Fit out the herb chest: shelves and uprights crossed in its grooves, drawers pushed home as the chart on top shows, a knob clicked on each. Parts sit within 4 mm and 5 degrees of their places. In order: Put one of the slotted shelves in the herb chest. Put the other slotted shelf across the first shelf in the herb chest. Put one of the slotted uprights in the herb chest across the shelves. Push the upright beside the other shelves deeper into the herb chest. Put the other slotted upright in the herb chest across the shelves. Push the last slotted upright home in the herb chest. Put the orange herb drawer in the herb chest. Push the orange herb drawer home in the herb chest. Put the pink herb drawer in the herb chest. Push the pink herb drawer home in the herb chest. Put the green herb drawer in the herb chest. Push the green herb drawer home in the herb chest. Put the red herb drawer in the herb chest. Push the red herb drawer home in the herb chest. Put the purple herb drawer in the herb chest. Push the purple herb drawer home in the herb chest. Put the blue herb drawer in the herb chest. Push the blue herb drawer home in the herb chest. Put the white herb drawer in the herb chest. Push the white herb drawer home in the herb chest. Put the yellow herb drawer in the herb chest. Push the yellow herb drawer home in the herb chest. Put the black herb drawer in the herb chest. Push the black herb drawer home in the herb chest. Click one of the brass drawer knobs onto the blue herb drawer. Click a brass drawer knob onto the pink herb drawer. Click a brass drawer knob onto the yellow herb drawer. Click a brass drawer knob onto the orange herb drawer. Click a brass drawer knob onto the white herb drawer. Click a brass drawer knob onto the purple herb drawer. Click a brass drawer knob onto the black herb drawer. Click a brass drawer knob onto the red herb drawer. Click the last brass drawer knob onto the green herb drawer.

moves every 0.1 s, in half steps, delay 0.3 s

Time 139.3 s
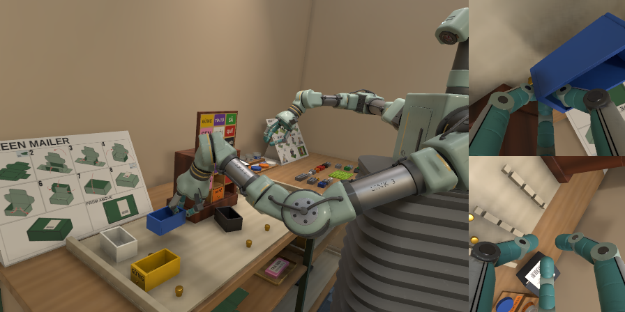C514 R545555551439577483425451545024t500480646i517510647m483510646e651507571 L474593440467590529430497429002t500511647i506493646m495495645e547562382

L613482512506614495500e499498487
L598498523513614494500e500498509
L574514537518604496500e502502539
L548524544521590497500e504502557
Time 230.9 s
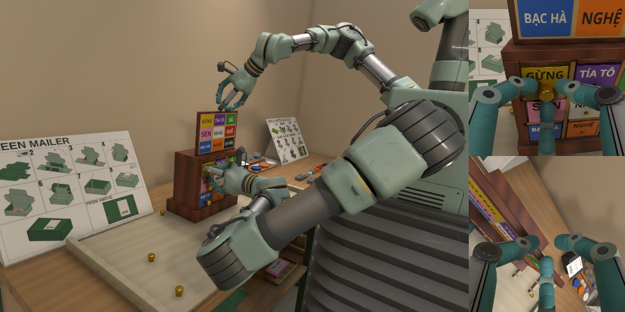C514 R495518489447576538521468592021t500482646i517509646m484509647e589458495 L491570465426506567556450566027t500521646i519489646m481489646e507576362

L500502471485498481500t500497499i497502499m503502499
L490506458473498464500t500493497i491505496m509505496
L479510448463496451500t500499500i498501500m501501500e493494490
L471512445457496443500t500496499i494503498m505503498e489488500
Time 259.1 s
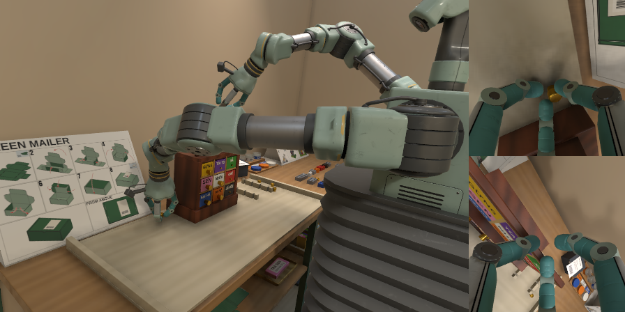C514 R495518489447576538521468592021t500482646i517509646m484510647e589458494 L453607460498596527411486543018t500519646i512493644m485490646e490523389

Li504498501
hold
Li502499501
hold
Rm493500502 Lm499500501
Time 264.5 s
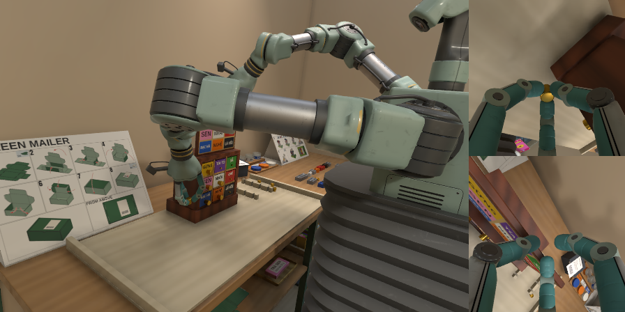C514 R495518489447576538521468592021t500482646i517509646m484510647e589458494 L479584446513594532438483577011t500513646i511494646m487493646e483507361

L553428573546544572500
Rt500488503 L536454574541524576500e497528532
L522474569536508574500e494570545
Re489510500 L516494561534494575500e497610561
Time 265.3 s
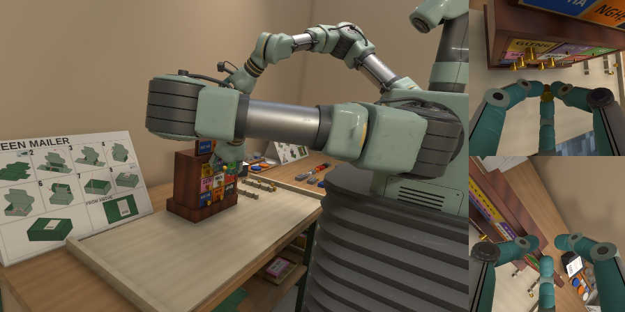C514 R495518489448576539521468592021t500481646i517509646m484509647e589458494 L501563461482573567515435575011t500513646i511494646m487493646e483513358

Rt500490504 L533532533539468577500
L525530526533472564500
Rm491501502 L506524524522482545500
L490516522512490527500
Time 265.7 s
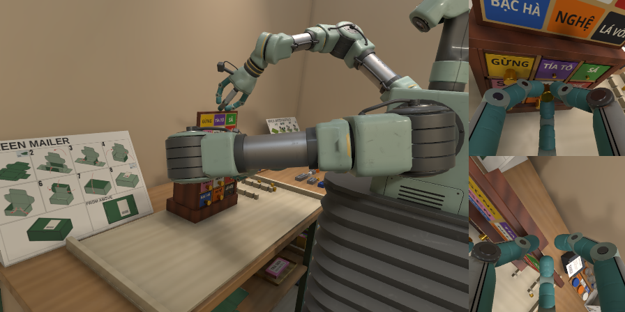C514 R495518489448576539521468592021t500481646i517509646m484509647e589458494 L503566470443537573537432563011t500513646i511494646m487493646e488538376

Rt500491504 L485508516
L493504508502498505500
hold
hold
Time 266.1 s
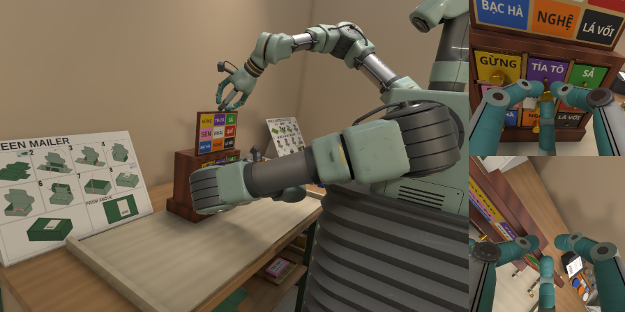C514 R495518489447576538521468592021t500482646i517509646m484509647e589458494 L504569474427506568549435558011t500513646i511494646m487493646e498554386

hold
Rm492499502
hold
Rt500489503
hold
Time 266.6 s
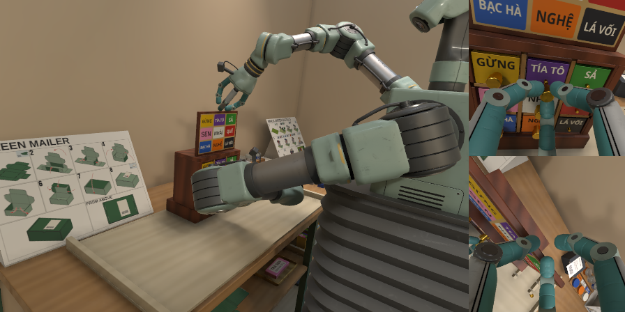C514 R495518489447576538521468592021t500482646i517509646m483510647e589458494 L503570475427504568550436558011t500513646i511494646m487493646e498554387

L498498501
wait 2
Rm492499503
Rt500490504
hold
L495498504
L491498509
Rt500491503 L489498509
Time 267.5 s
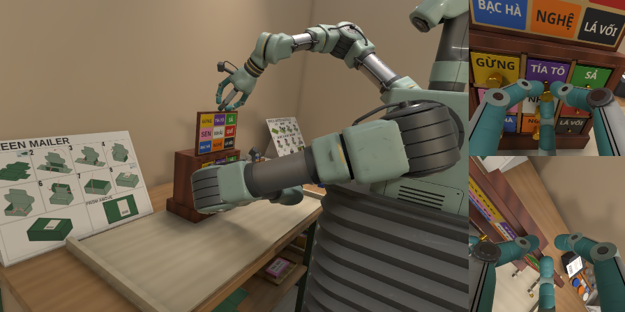C514 R495518489447576538521468592022t500481646i517509646m483509647e589458494 L503570475427504568550436558011t500513646i511494646m487493646e498554387

L491498509
L492498506
L494498505
Rm493500502
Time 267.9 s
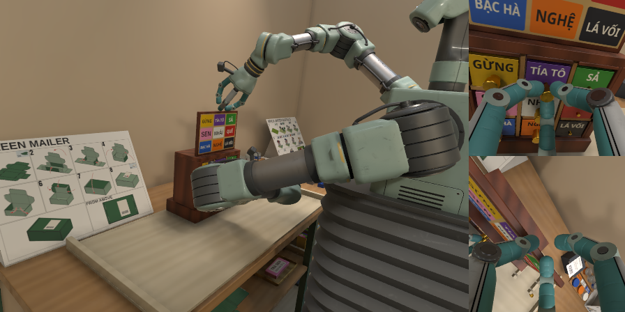C514 R495518489447576538521468592021t500481646i517509646m483509647e589458494 L502570477427504568550436558011t500513646i511494646m487493646e498553387

hold
hold
L497498503
L494498505t499489495i486508491m517510489
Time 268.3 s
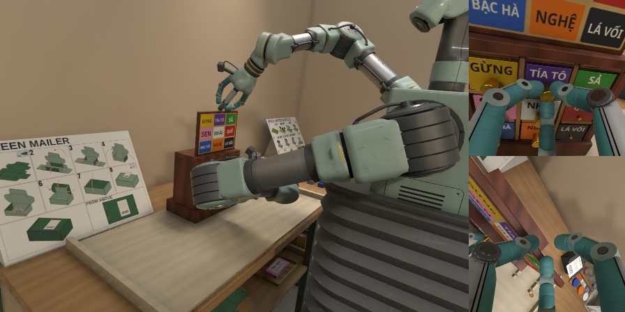C514 R495518489447576539521468592021t500482646i517509646m483509647e589458494 L501570478427504568550436558011t500513646i511494646m487493646e497552388

Rt500491504 L492498506
hold
L493498503
Rt500491503
hold
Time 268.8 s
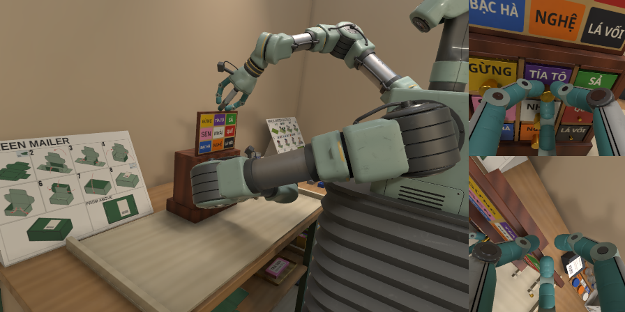C514 R495518489447576539521468592021t500482646i517509646m483510647e589458494 L500570478427504568550436558011t500513646i511494646m487493646e497552388

hold
R521502484 Lt500494497i493504496m509505495
R541486468t500490503i501501500m492500502 L496498502t500499500i499500500m501500500
R557466457t500490503 Lt500502500i501499500m499499500
R558444458t500499500m499500500 L498498501t500503500i502499500m498499500
R543432469t500506498m505500498 L502498499t500503500i503498500m497498500
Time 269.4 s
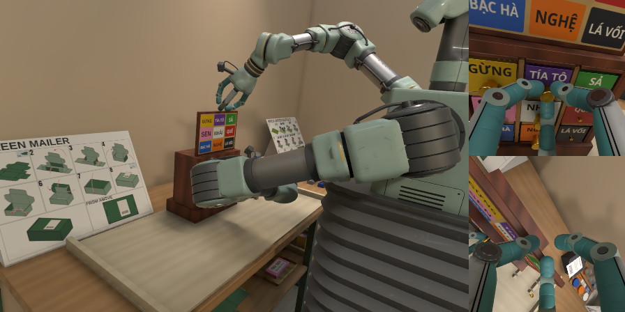C514 R495518489447576538521468592021t500482646i517509646m483510647e589458494 L500570478427504568550436558011t500513646i512494646m487493646e497551388

R523434483 L505498498t500508500i508495501m493496500
R508452494m504500499 L506498495i509494501
Rt500502499 L510498493i506496500m496497500
L517498488i502498500
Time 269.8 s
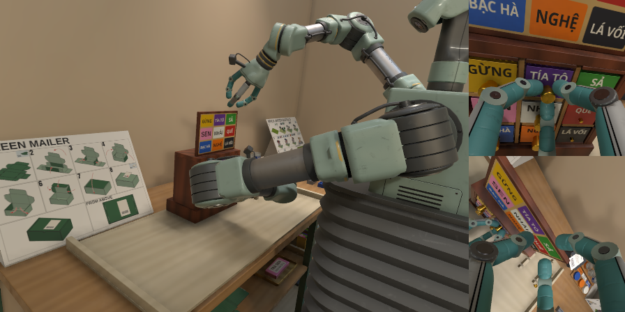C514 R504511482448576538521468592029t500476648i517510646m479510648e596450491 L500570478427504568550436558017t500517646i513494646m485492646e497551388

L525496482
L526496480
L528494479t500496500i497501500m503502500
L532488474t500498499i497501499m503502499
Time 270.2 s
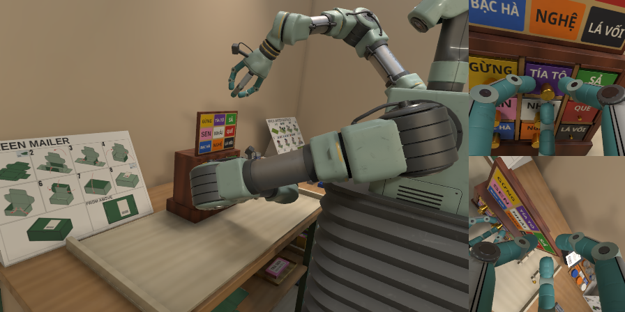C514 R505505482448577538521468592024t500480647i518510646m482510647e598448490 L501570477427504568550436558032t500524646i521488646m479488646e498553388

L538480472t500493498i492505497m508505497
L531482477t500499500i499501500m501500500
L518488487t500495499i495503498m505503498
Lt500502501i502499502m498499502
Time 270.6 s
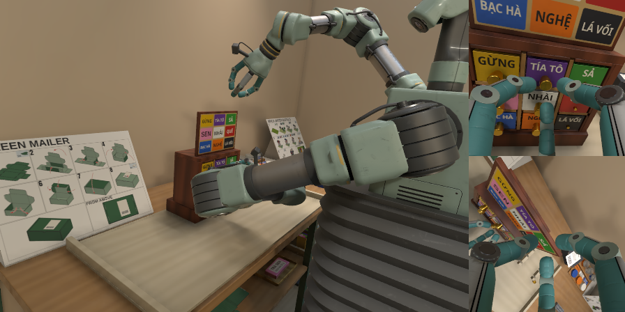C514 R505505482448577538521468592024t500480646i518510646m482510647e598448490 L505569474427504568550436558028t500521646i519489646m481489646e499556386

Lt500498499i497501499m503501499
Lt500502501i502499502m497498502
Lm498499501
Lt500502501
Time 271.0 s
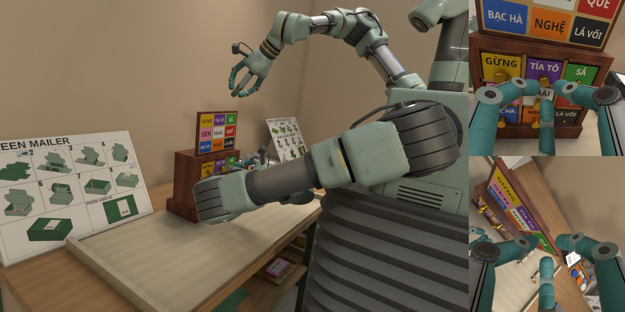C514 R505505482448577538521468592024t500480646i518510646m482510647e598448490 L509567471427504568550436558020t500518646i516491645m485491645e500559386

hold
L504498498
L505498498
hold
L504496498
Le495490504
hold
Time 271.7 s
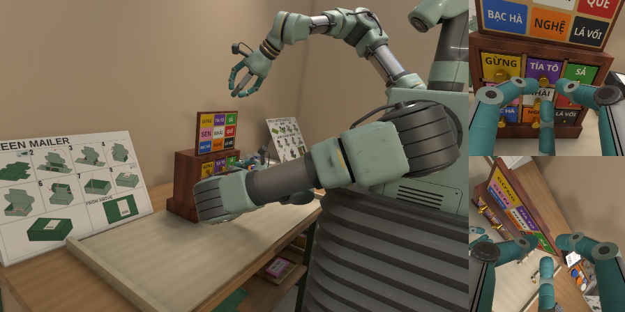C514 R505505482448577538521468592024t500480646i518510646m482510647e598448490 L509567471427504568550436558023t500520646i517490647m483490646e500559386

hold
B498497505
B492489519
B485480537
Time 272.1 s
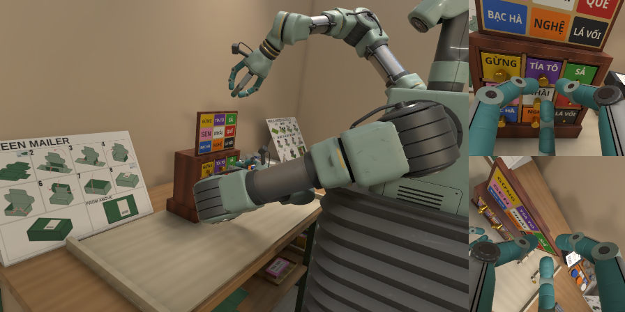C514 R505505482448577538521468592024t500480646i518510646m482510647e598448490 L510567471427504568550436558023t500520646i517490647m483490646e500559386

B481474547
B481475545
B486482531
hold
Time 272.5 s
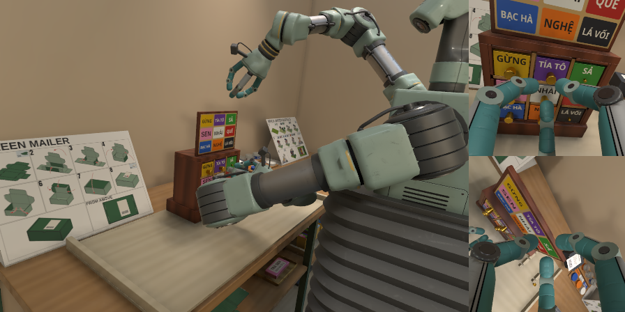C514 R503506477447577535515468593024t500480646i518510646m482510647e598448490 L509568467423504564547435560023t500520646i517490647m483490646e506559382

hold
hold
hold
hold
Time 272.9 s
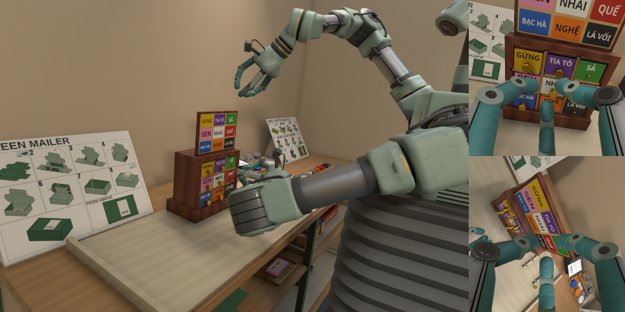C514 R509504470443576530507468595024t500480646i518510646m482510647e598448491 L515567460418503556542436565023t500520646i517490647m483490646e516558374

hold
hold
hold
hold
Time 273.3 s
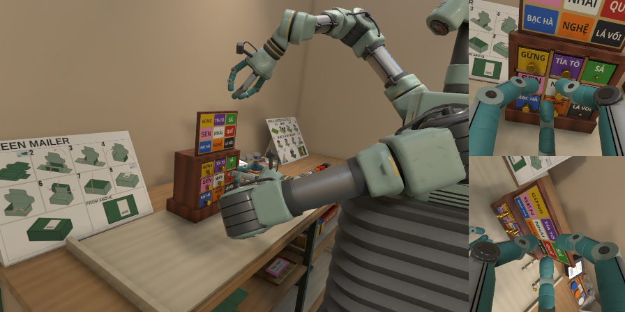C514 R505506469444577530507468594024t500480646i518510646m482510647e597448491 L512568460418504557541436564023t500520646i517490647m483490646e516558374

hold
hold
hold
R516516517506490493500
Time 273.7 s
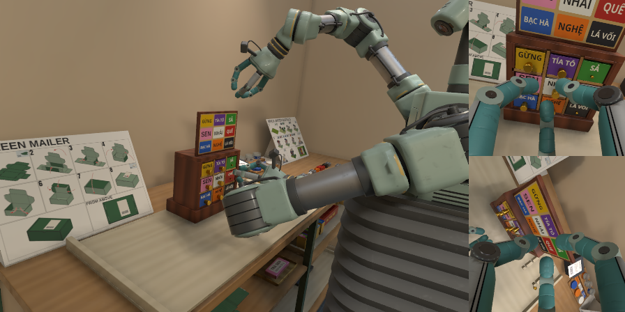C514 R507505470443577530507468594024t500480646i518510646m482510647e598448491 L513567460418504557541436564023t500520646i517490647m483490646e516558374

R528538538510480484500
R543568566516464473500
R553586584519454465500 L499494503502500499500i499500500
R561598595522446461500 L492470506515500489500t500497499i495503498m504502498
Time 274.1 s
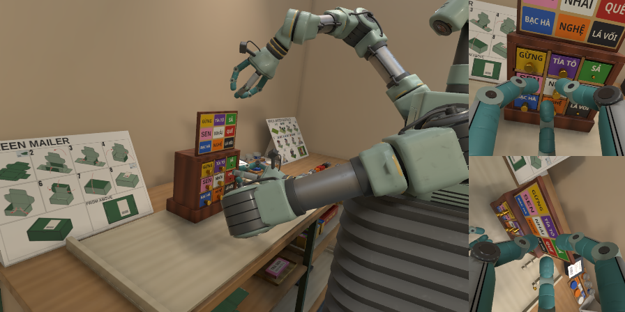C514 R507506470443577530506467594024t500480646i518510646m482510647e598448492 L513567460418504557541436564023t500520646i517490647m483490646e516558374

R564602598522442461500 L481440511529498478500t500501500i499500500m499500500
R566602597520440462500 L467400515547496463500t500497499i496502498m503502499
R565602596518440461500 L456372520558496454500t500500501i502499501m499499501
R563602596516438462500 L448350521557494446500t500500501e480450514
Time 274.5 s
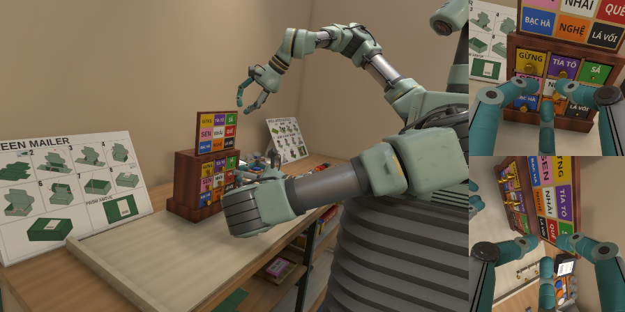C514 R515519483451583526476459588024t500480646i518510646m482510647e601457506 L512566460418504557540434563022t500519646i516491646m484490646e516558374

R563602596515436465500 L445342523549494443500m499499501e480438529
R563602596511436466500 L444338526532490435500e485426553
R563602595509436467500 L444346526516490429500e491414572
R560596589508438470500 L449364523497490425500e501404590
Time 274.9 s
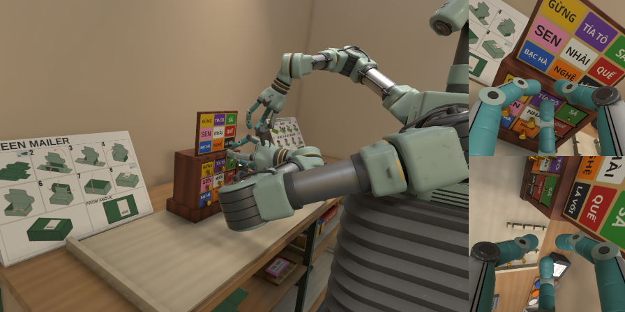C514 R526538500463591520439460568024t500480646i518510646m482510647e608472523 L505547464418508556519411540020t500518647i515491646m484491646e513553375

R555590583506440473500 L454392521481492423500e505388588
R554586581504442474500 L461420520471496425500e505370570
R557590586502438475500 L464442518467498432500e503358545
R561596591501434473500e520546515 L466468517471500445500e504378529
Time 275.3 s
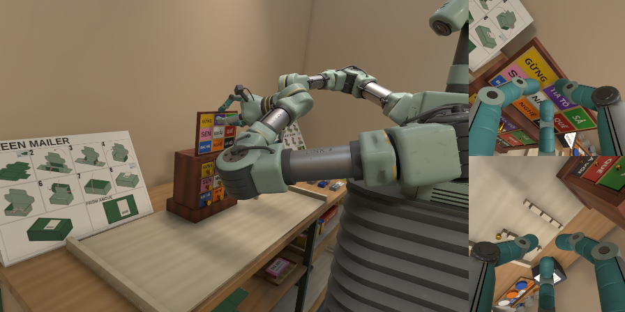C514 R537556516475596513412472537024t500480646i518510646m482510647e617488533 L495522468422534553479406528022t500519647i516491647m484490646e512540386

R563602595497432475500e523578516 L464496518480500465500e505430522
R559598592496434476500 L470512516490500483500e511478524
R556592585495438478500 L480510509e507500516
R545582565495450485500
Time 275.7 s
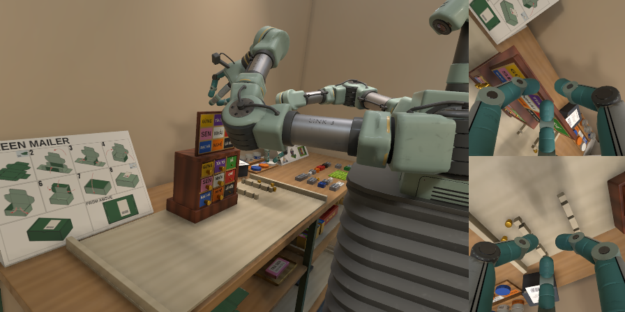C514 R547572531486599507401486503024t500480646i518510646m482510647e623499538 L488512472442570541444429543022t500519647i516491647m484490646e512516396

R529572540498468490500
R515552518498484496500
R506528504 L502498495
hold
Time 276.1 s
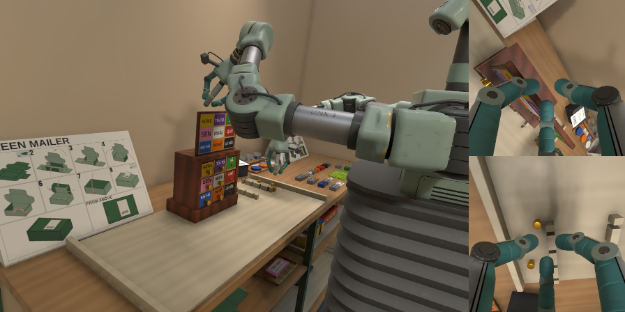C514 R557589546498600500406498467024t500480646i518510646m482510647e626511540 L484514475448577538439436546022t500519647i516491647m484490646e513513398

L503498497
hold
hold
hold
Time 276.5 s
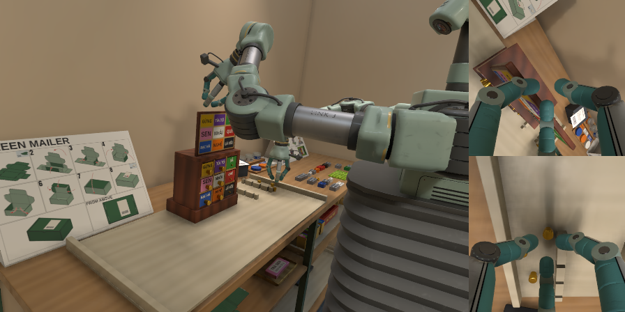C514 R558596549500600499408500460024t500480646i518510646m482510647e626515540 L484514475448576538439435546022t500519647i516491647m484490646e513513398

hold
R500494496 L501494493
hold
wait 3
R498516496502498499500 L503504497
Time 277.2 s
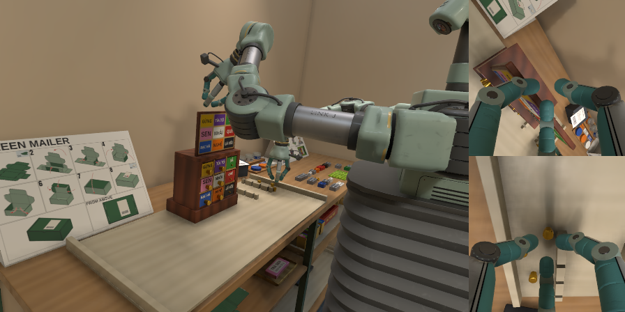C514 R558596549500600500408500461024t500480646i518510646m482510647e626515540 L484514475448576538439435546022t500519647i516491647m484490646e513513397

R498534495 L502512495
R498544495 L502518495
R498542496t500504500i497498500m504498500 L502516495
R498536496t500505500i496498500m505498500 L503512497
R501532497t500505500m505498500 L503508497
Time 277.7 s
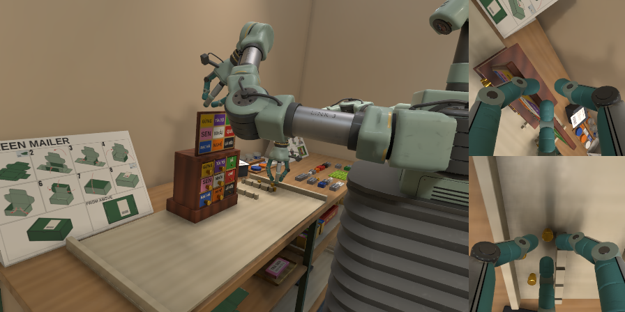C514 R558599548500600500408500460024t500480646i518510646m482510647e625516540 L484515475448576538439435546022t500519647i516491647m484490646e513514397

R503520497t500505500i496498500m505497500 L503504497
Rt500501500i496498500m502498500 L502504495
Ri500499500
Rt500505498i494497497m508496496 Li500498500
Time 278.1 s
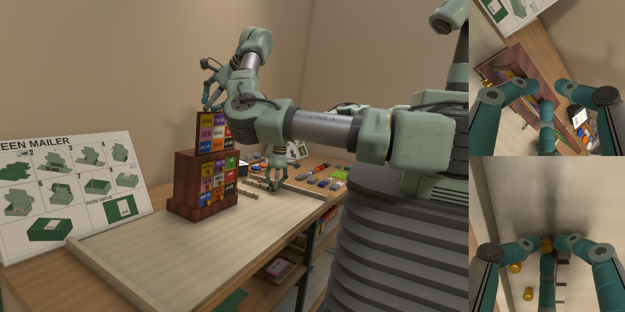C514 R558606548500600500408500460016t500484647i514508646m486508647e623520539 L484518475448576538439435546022t500519647i516491647m484491646e513516397

Rt500510495i489493493m514493492 Li501497500
Rt500513493i484491490m517490489 Lm500497501
hold
Rt500508496i489495494m511494493 Li501496501m499497501
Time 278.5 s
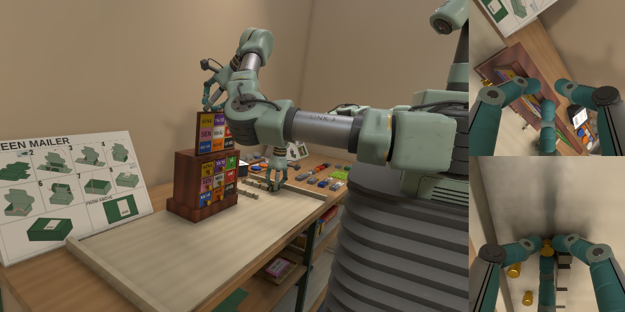C514 R558607548500600500408500460012t500486646i513507646m488507647e623521539 L484518474448576538439435546021t500519647i516492646m484492646e513517397

Rm511494494 Lm499496502
hold
R499484498 Li501496502
R501460497 Lm499495502
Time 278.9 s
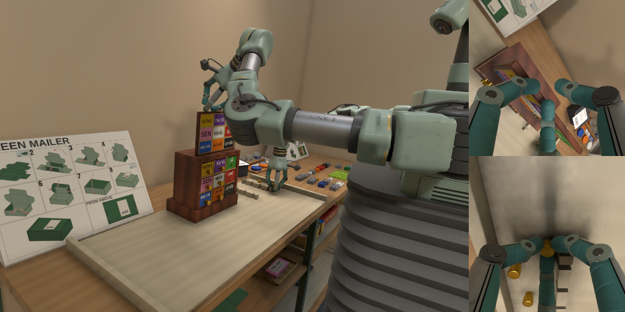C514 R558607548500600500408500460011t500487646i513507646m488507646e623521539 L484518475448576538439435546021t500519647i516492646m484492646e513517397

R495444489501492502500 L501504497i501496502m498495501
R488444474503478503500 L501506497
R471458450506454504500
R454476422510428508500 L501508497
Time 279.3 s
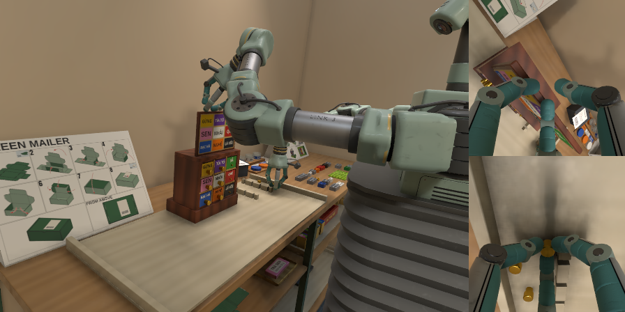C514 R558604548500600500409500460011t500487646i512507646m488507646e623520539 L484518474448576538439435545021t500519647i516491646m484492647e513516397

R440486402519410513500 Li502495502m498495502
R436492393528402518500 Lm498494502
R435494391537402523500t500509496i488493494m513493493 Li503495502
R437494395547406527500t500510495i487492492m515492491 Li503494502
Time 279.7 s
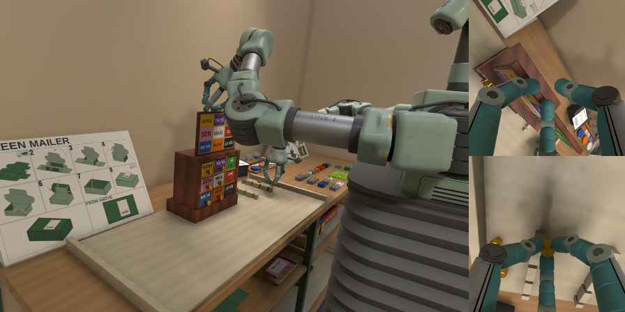C514 R552598539496600504424499435011t500487646i512507646m488507646e623517539 L484518474447576538439435545021t500519647i516492646m484492646e513517397

R440496397557410529500t500512494i485491491m517491490e453518484 Lm498493502
R444496400566416529500e441528476
R446498404573424531500e431538470
R447496408580432532500m516492491 Li503493502m498492502
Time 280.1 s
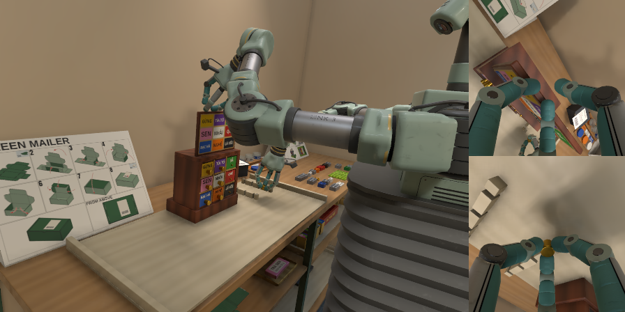C514 R541597522476595519471512405011t500487646i513507646m489507646e617519538 L484518474447576538439435545021t500519647i516492646m484492646e513517397

R449498411587440533500 Li504493502
R450500415592448533500 Lm498492502
R451500417596458533500
R455500419601466533500
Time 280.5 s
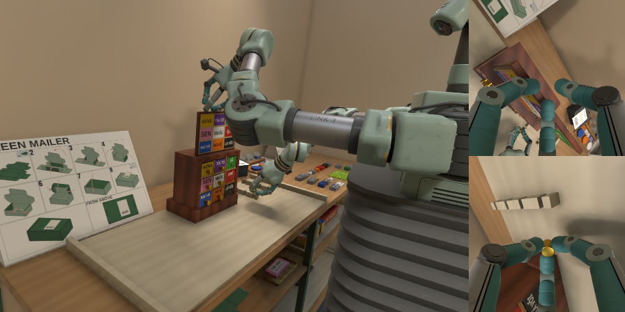C514 R531597507448575541508552415011t500487646i513507646m489507646e606525533 L484518474447576538439435545021t500519647i516491646m484492646e513517397

R457500425598476532500 Li504493503m497491502
R464500435588484528500 L501508497499500498500
R467500456569492521500 Li504492503
R468500482546496514500 L501508497
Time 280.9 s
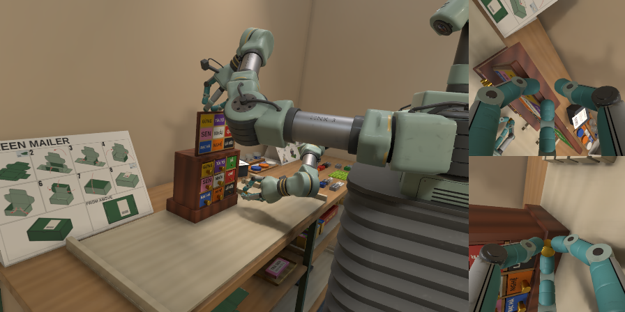C514 R521596494425534556511591460011t500487646i513507646m489507646e591541520 L484518474448576538439435545021t500519647i516491646m484492646e513517397

R471500500526500508500t500507497i489494494m511494494
R480498505511500504500
Lm497490503
Rt500508496 Li505491503
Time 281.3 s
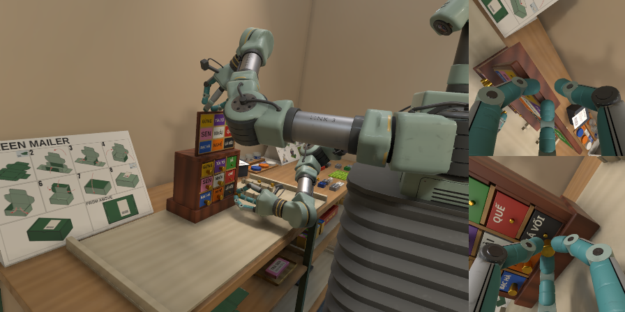C514 R515596487420502559501600498011t500487646i513507646m489507646e584555507 L484518474448576538439435545021t500519647i516491646m484491646e513517397

R502498499 L501508497
hold
hold
Li506491503
R502500499
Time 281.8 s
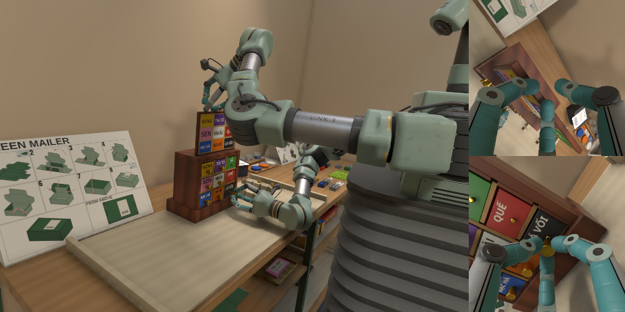C514 R513596488420500559500600500011t500487646i513507646m489507646e583555505 L484518474448576539439435545021t500519647i516491646m484491646e513517397

Lm497489503
R502500499
hold
Li506491503
Lm496489502
hold
R500498500
R495496502e488486497
R488496508 L501510497i507491504m496489503
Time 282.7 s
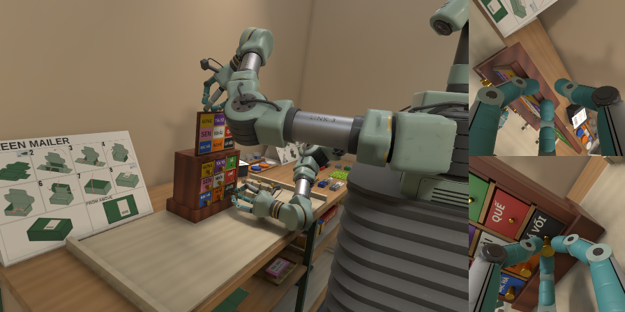C514 R514596488420500559500600500011t500487646i513507646m489507646e583555505 L484518474448576539439435545022t500519647i516491646m484491646e513517397

R485494507
R487496506 L501512497
R491496504
R494498505 Li508490503
hold
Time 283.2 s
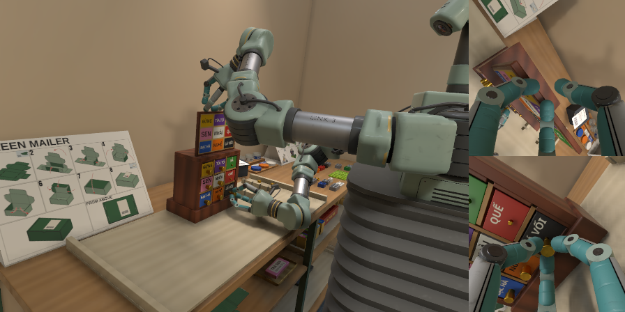C514 R512596489420500559500600500011t500487646i513507646m489507646e582553505 L484518474448576539439435545022t500519647i516491646m484491646e513517397

hold
hold
R499498498
hold
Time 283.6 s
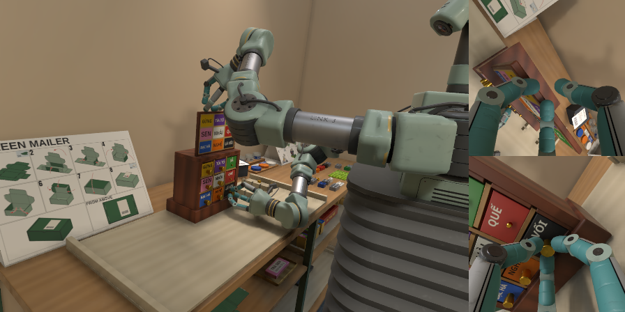C514 R511596490420500559500600500011t500487646i513507646m489507646e581552505 L484518474448576539439435545022t500519647i516491646m484491646e513517397

hold
R498498501
R495498502
R494498505 L501514497i508489504m495488504
R493498503
Rt500509495i487494493m512493493 Lm495488503
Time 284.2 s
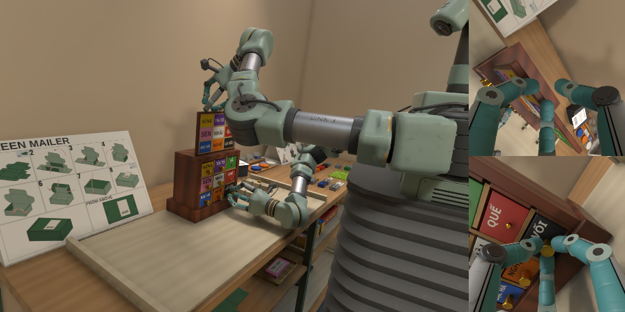C514 R510596491420500559500600500011t500487646i513507646m489507646e581552505 L484518474448576539439435545022t500519647i516491646m484491646e513517397

Rt500511495i485493492m514492492 L499514498
Rt500512494i484493491m515492491 Lm495487503
hold
hold
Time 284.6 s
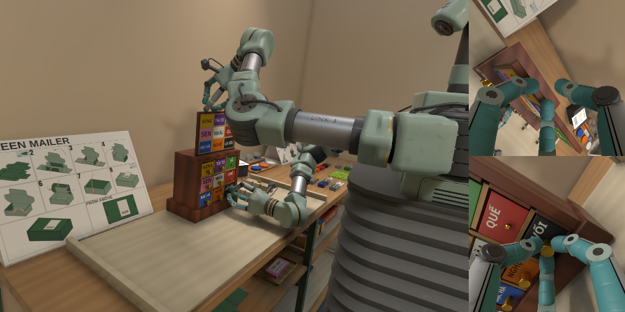C514 R510596491420500559500600500011t500487646i513507646m489506646e580551504 L485518474447576539439435545022t500519647i517491647m484491647e513517397

R496498502t500506497i492496496m508496496
R498498501t500500501i500500501m500500501
Rt500498500i501501500m499501500 Li508488504
R498498501t500497500i502501500m498501500 Lm494486503
R500498500t500497499i503502499m497502499
R503498497t500493500i507504500m492505500
R506498495t500493500i505504500
R509498491i504503501
R517498488
